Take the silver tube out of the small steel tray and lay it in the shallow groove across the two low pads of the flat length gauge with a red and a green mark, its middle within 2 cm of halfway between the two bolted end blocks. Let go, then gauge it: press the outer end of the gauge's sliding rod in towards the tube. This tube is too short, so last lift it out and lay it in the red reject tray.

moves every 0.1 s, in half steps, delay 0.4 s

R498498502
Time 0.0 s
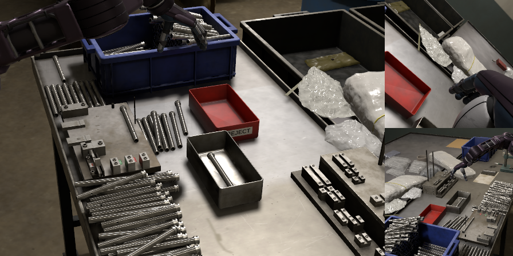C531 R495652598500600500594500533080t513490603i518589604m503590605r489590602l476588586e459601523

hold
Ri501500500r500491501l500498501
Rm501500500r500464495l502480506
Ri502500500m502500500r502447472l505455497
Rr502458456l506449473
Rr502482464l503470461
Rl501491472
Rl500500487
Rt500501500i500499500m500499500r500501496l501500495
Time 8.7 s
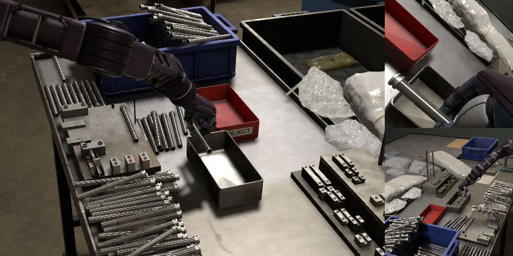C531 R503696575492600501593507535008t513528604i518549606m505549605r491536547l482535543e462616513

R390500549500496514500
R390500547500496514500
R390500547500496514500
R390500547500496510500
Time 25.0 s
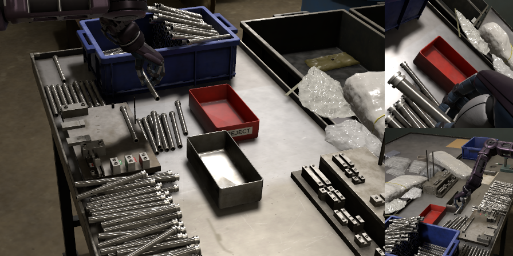C531 R474687619490599497594510532009t512529605i520550605m505550605r492535547l482535543e467606556

R594454533504500486500
R594454533504500486500
R590458531504500488500
R576462527504500490500
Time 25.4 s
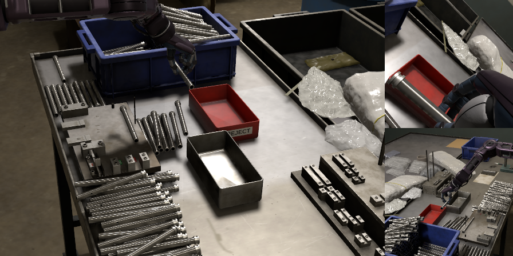C531 R495682626498600499594502533009t512529605i520550605m505550605r492535547l482535543e466607558

R554472520
R526486510502500496500
hold
hold
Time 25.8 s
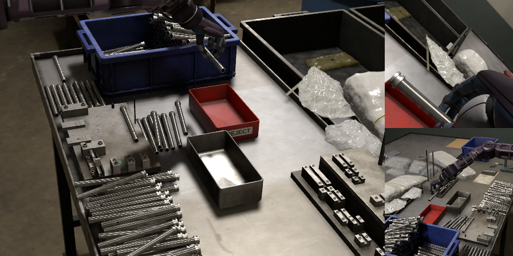C531 R517672633507600502594493533009t512529605i520550605m505550605r492535547l482535543e464608566

hold
R496502502
R496512502e500514502
R496524502e500528502
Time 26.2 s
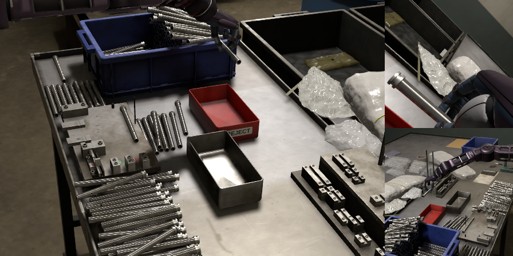C531 R524668636510599503594490533009t512529605i520550605m505550605r492535547l482535543e462610571

R496538500e500538500
R498544500e498542502
R498544500e498542504
R496534502e500534502
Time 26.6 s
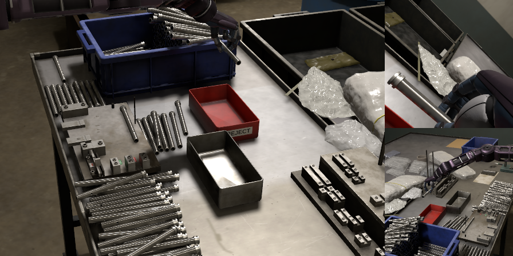C531 R524669636510599503594490533009t512529605i520550605m505550605r492535547l482535543e462611571

R496534500e502536500
R496542500e502544500
R498550500e500554502
R498548502e500552502
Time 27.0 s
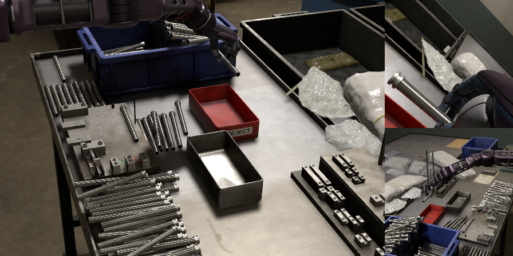C531 R524677636510599503594490533009t512529605i520550605m505550605r492535547l482535543e462619571

R498548502e500552500
R496546500e500548500
R496534500e500536500
R498528500e500530500
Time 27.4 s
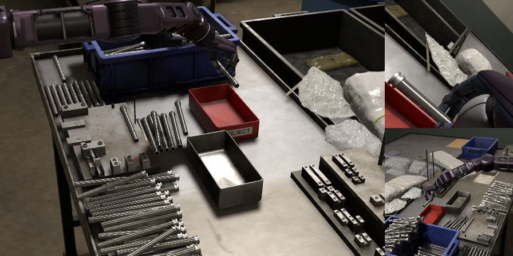C531 R524686636510599503594490533009t512529605i520550605m505550605r492535547l482535543e462627571

R498530500e502536502
R496528500e502536498
R498516500e502526498
Re500510498
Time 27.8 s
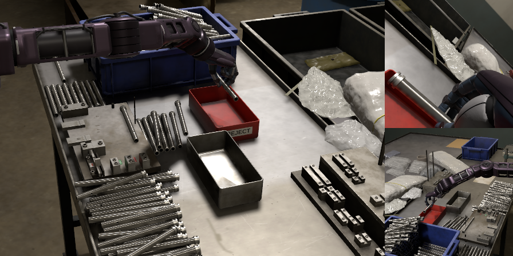C531 R524695636510599503594490533009t512529605i520550605m505550605r492535547l482535543e462636571

hold
hold
hold
hold
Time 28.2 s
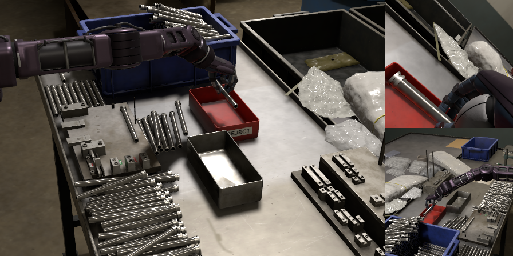C531 R524701636510599503594490533009t512529605i520550605m505550605r492535547l482535543e462642571

R496526502
R494554500500502500500
R494572500
R496568500
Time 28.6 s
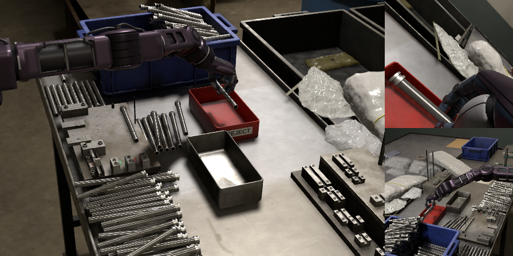C531 R524701636510599503594490533009t512529605i520550605m505550605r492535547l482535543e462642571

R498558500
R496546500
R498530500
R498520500
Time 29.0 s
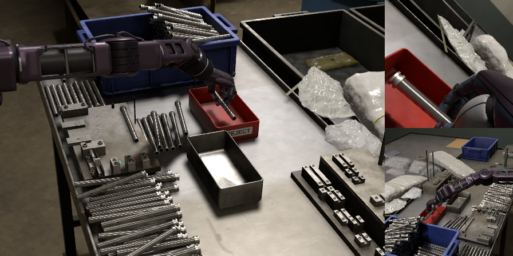C531 R524709636510599503594490532009t512529605i520550605m505550605r492535547l482535543e461648572

R498510502e492520502
Re496516498
hold
hold
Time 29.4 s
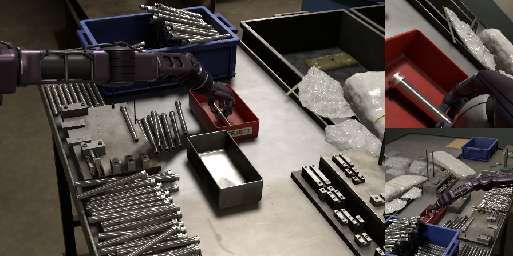C531 R524720636510599503594490532009t512529605i520550605m505550605r492535547l482535543e459655575

R498500500
hold
hold
Rt500508498i499497499m500496498
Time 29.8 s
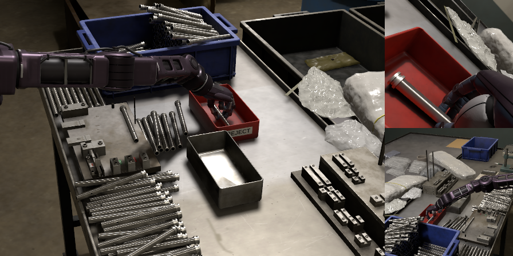C531 R524721636510599503594490532009t512529605i520550605m505550605r492535547l482535543e458658576

Rt500499500i500499500m500499500
Rt500498500i500502500m500502500
Rt500496500i500504500m500504500
Rt500493500i500506500m500506500r500500501l500500501
Rt500492500i500505500m500504500r500499505l501498502
Ri500502500r500499504l500498504
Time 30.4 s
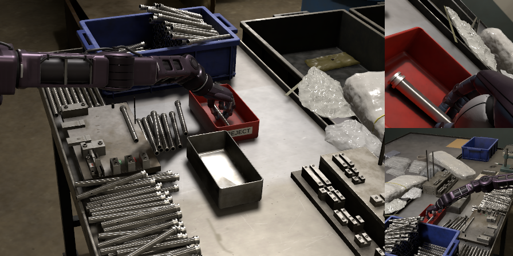C531 R524721636510599503594490532011t512528605i520551605m505551606r492535547l482535543e458658576

Rt500494500l500499503
R498490500t500493500i500502500m500502499r500500502
R496472498t500493500i500502500l500501503
R494446498i500504500m500504500r500500502
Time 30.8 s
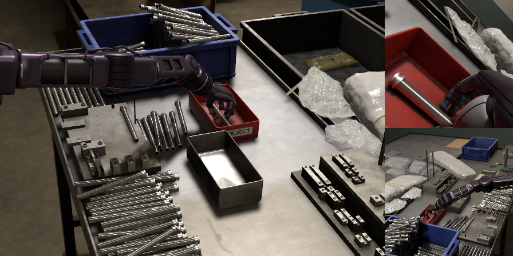C531 R524721636510599503594490532021t512523604i520557605m505557606r492534550l482534544e458658576

R486424496t500499500l500500501
R480412494t500491500i500512500m500513500r500500502l500500501
R472408490t500490500i500512500m500513500r500500502l501499501
R466414490i500510500
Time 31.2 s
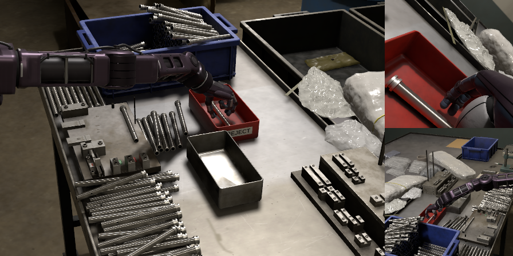C531 R523718635510599503594490532030t512516604i520559605m505559605r492534552l482534548e459656574

R464424490t500494500i500506500m500506500
R472446492
R484472496
hold
